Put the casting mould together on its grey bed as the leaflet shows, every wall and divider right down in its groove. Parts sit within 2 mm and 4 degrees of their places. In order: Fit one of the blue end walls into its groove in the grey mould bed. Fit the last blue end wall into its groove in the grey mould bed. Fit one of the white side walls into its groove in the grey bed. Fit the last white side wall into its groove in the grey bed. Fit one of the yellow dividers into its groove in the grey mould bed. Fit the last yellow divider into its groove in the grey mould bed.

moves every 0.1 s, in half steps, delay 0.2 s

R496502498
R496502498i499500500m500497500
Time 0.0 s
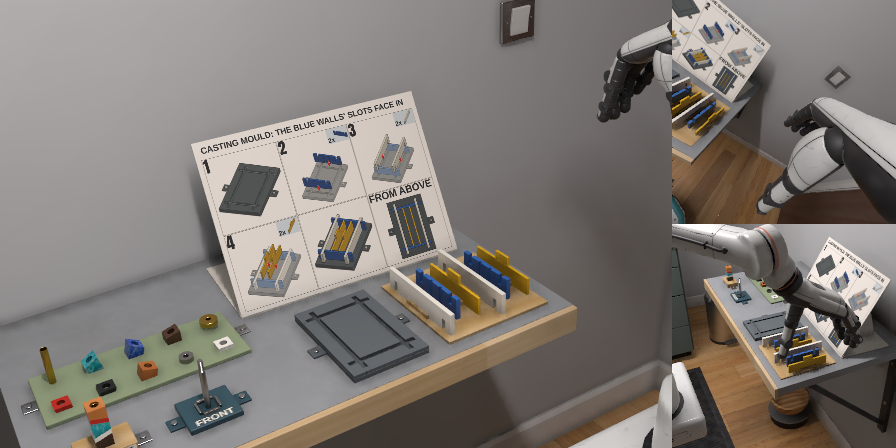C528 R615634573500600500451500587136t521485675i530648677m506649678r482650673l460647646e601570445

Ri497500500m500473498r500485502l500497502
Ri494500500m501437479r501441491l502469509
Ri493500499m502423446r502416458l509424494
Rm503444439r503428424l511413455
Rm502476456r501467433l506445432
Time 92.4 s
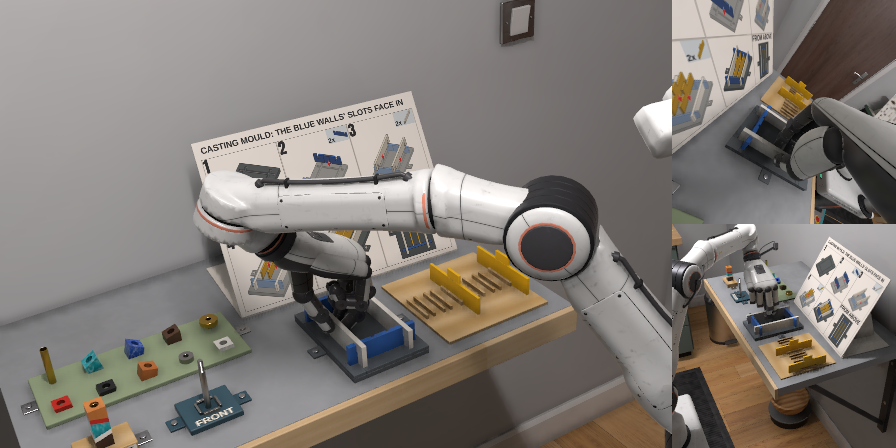C528 R488688529504600503587495548002t521555676i533578678m508578677r486558585l472553580e554625473

R496504498
hold
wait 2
R497502497t502515495i498492497m500493497l500499501
Rt499500500i500499500m500499500r500500499l500500501
Rt500499500i500501500m500501500r500500499l500501500
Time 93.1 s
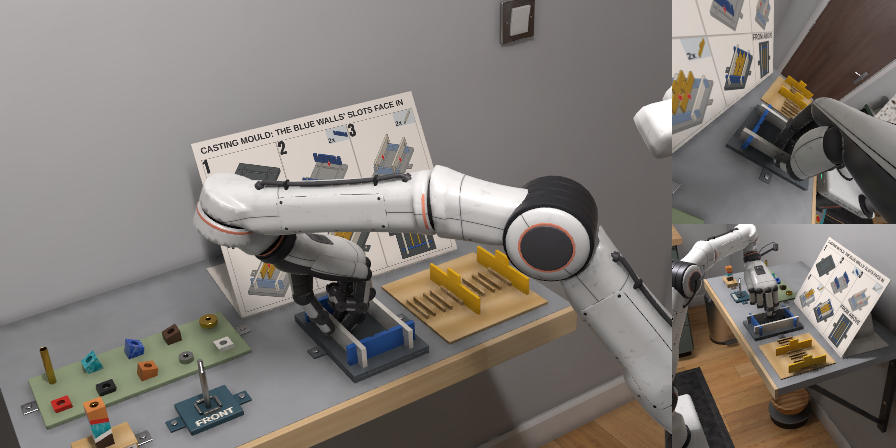C528 R488688529504600503587495548002t521555676i533578678m508579677r486558585l472553580e553625473

Rt500499500i500502500m500502500r500499500l501501500
Rt500499499i500502499m500502499r499500500
R498502499t500498500i500502500m500502500r500500501l501500500
Rt500496500i500503500m500503500r500501500
Rt500497500i500503500l501500500
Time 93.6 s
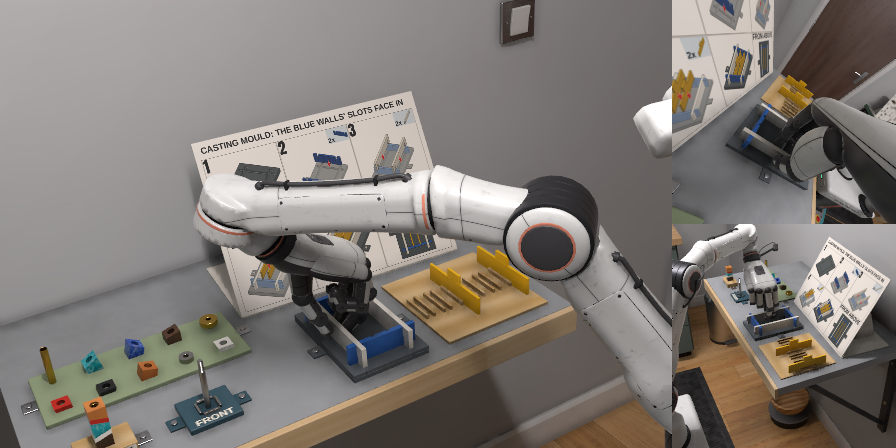C528 R488689529504600503587495548008t521552676i534581678m508582677r486558585l471553580e553625473

R496492498t500498500r500500503l500501502
R496480498l500501503
R500466500t500499501l500502503
R503454503r499500503l500501502
R517456512m500501500r499500503
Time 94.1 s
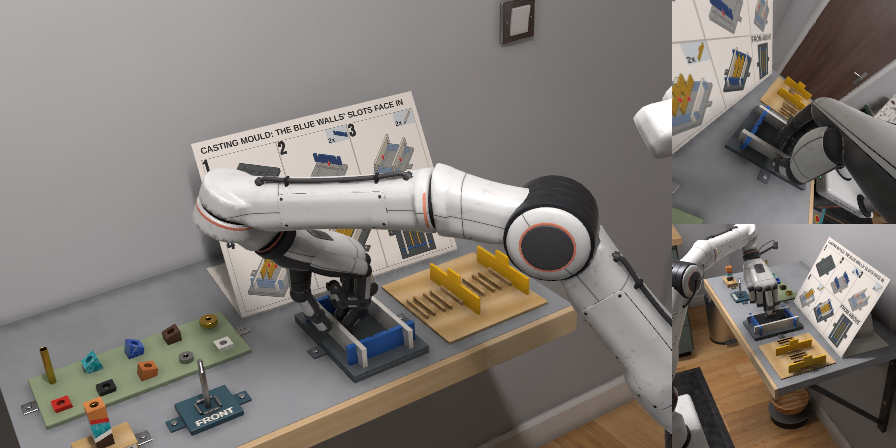C528 R488684529504600503587495548014t521549676i534584678m509584678r486558588l470554583e554624473

R540472524
R565486536498500499500r500500503
R582494543499500502500r500500503
R589498547499500502500
R593500548499500502500r500499502
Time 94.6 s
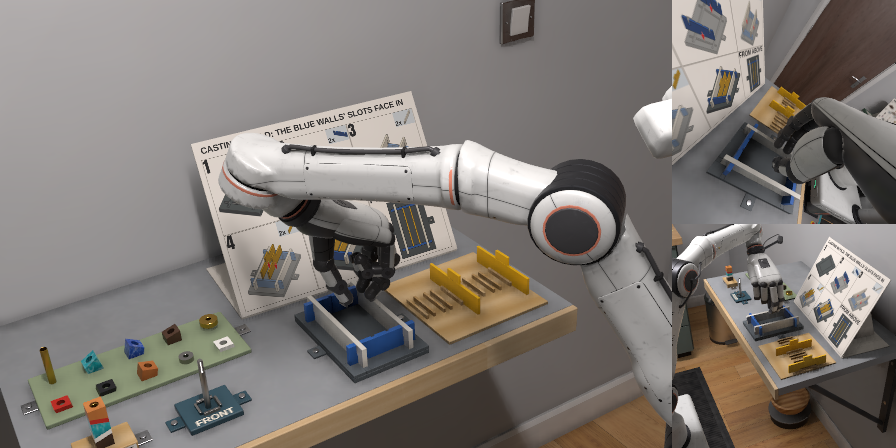C528 R502677537503600502587496549015t521548677i534584678m509585678r486558592l470555584e565618473

R592500550499500502500
R592500550
R587500546500500500500
R580502541500500500500
R564506534500500500500
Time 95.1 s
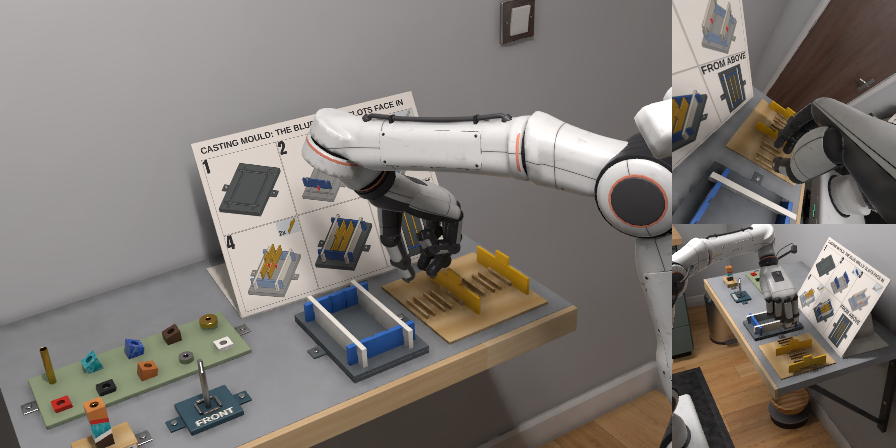C528 R527677550500600500587500549015t521548677i534584678m509585678r486557594l470555584e583611471

R541512522
R521512511
hold
hold
hold
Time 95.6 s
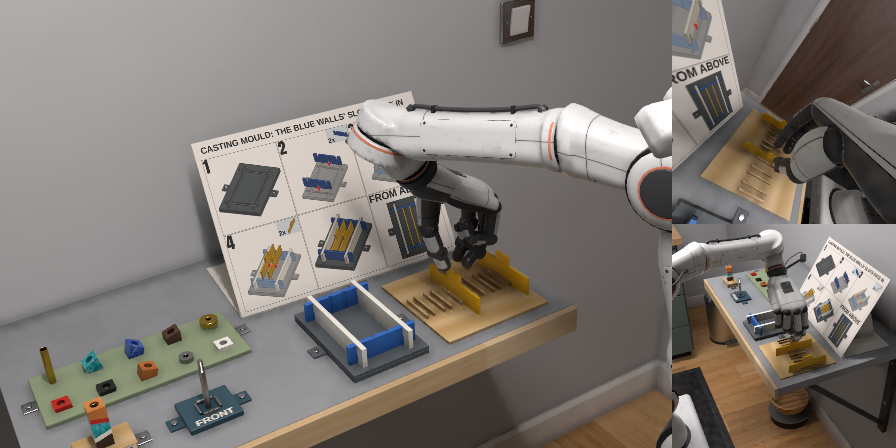C528 R537679556500600500587500549015t521548677i534584678m509585678r486557594l470555584e588609470

hold
hold
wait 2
R500516500
R499530502
R497534501
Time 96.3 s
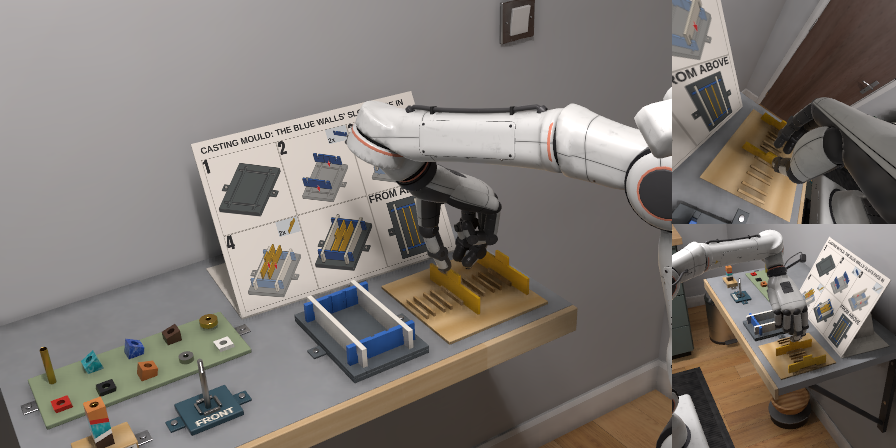C528 R537680556500600500587500549015t521548677i534584678m509585678r486557594l470555584e588609470

R498526499
R499516497
hold
hold
hold
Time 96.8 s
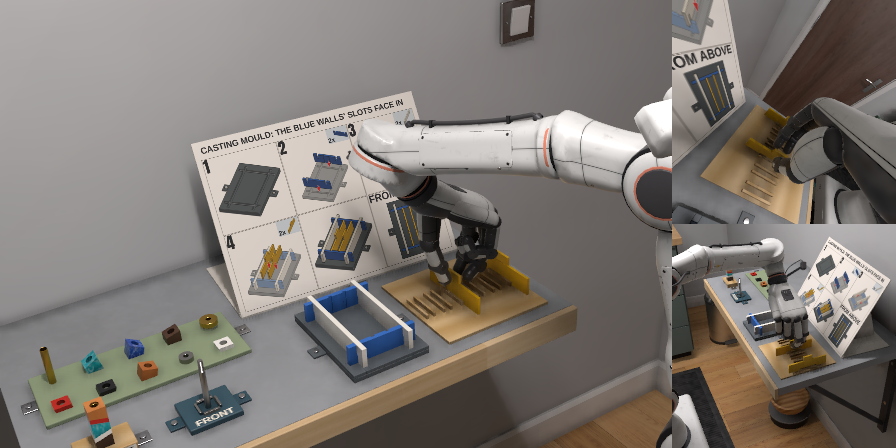C528 R537686556500600500587500549015t521548677i534584678m509585678r486557594l470555584e587609470

Rt500503500i500498500m500498500
Rt500505500i500496500m500495500
R496502498t500505500
Rt500505500i500496500m500495500
Rt500505500i500496500m500495500
Rt500505500i500496500m500495500
Rt500500499i500495500m501500500
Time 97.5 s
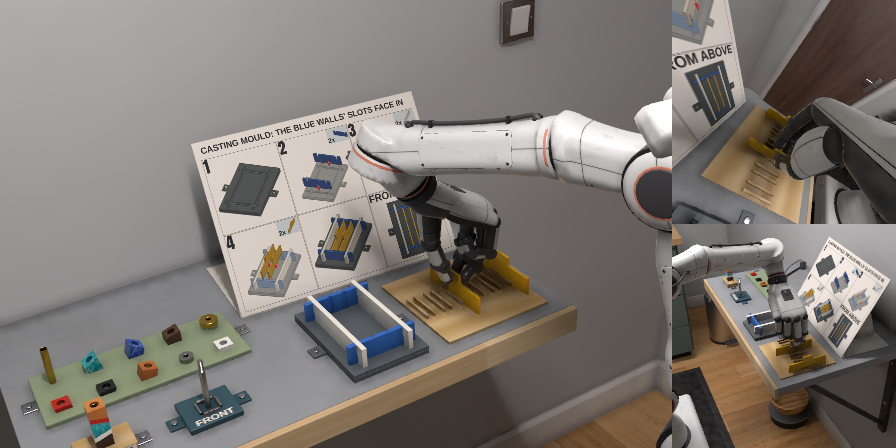C528 R537686556500600500587500549003t521555677i534579678m509579678r486557594l470555584e587610470

Rt501509497i499497499m500496498r500500498l500501499
Rt502519493i498493497m499492496r500500496l501501497
Rt503527490i497491495m499489494r500500496l501501496
Ri498489495m499489494r500500496l501501496
Rm499488494r500500496l501501496
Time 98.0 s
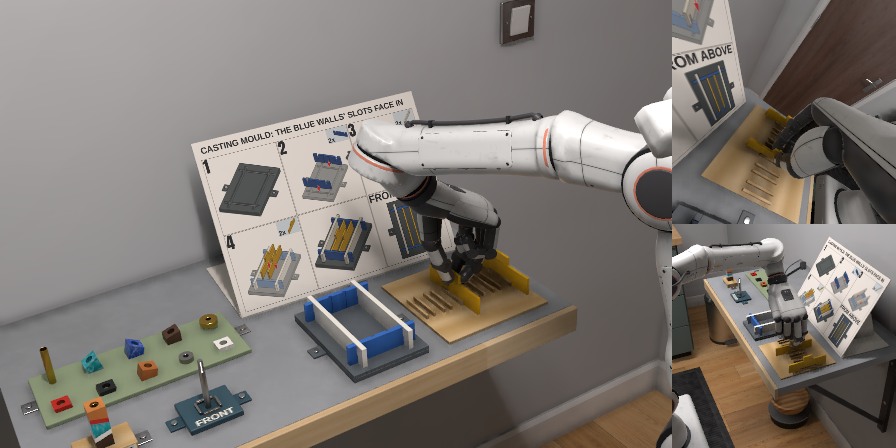C528 R537686556500600500587500549000t521557676i533578678m509578678r486557591l470556581e587610470

Ri498488496r500500496
Rr500501496l500501497
Rr500501496l500501497
Rl502498502
Rl502499502
